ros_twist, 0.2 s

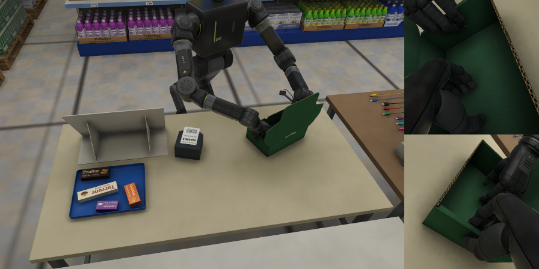R 530 -120 834, -1 0 -100, 1 100 0, 4, tips 15 36 124, 20 55 125, 5 55 125, -13 55 122, -27 54 110. L 551 36 800, -1 7 -100, -21 97 7, 44, tips 15 -17 124, 20 -76 126, 4 -76 125, -12 -78 121, -27 -80 109. Base. Camera 1181 -925 1843, -57 41 -71, 57 82 2

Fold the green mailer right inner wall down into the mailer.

right_twist: {linear: {x: -0.001, y: 0.002, z: 0.000}, angular: {x: 0.00, y: 0.01, z: 0.02}}
right_gripper: {position: 0.000}
right_thumb: {thumb_x: -0.006, thumb_y: -0.034, thumb_z: 0.020}
right_index: {index_x: 0.000, index_y: 0.016, index_z: 0.006}
right_middle: {middle_x: -0.001, middle_y: 0.008, middle_z: 0.008}
right_ring: {ring_x: 0.000, ring_y: 0.005, ring_z: 0.002}
right_little: {little_x: -0.002, little_y: 0.005, little_z: 0.001}
left_twist: {linear: {x: 0.004, y: -0.005, z: 0.011}, angular: {x: -0.03, y: -0.01, z: 0.00}}
left_gripper: {position: 0.047}
left_thumb: {thumb_x: 0.000, thumb_y: 0.011, thumb_z: 0.001}
left_index: {index_x: 0.002, index_y: -0.016, index_z: -0.001}
left_middle: {middle_x: 0.000, middle_y: -0.012, middle_z: 0.000}
left_ring: {ring_x: 0.000, ring_y: -0.012, ring_z: 0.000}
left_little: {little_x: 0.000, little_y: -0.012, little_z: 0.000}
cmd_vel: {linear: {x: 0.000, y: 0.000}, angular: {z: 0.00}}
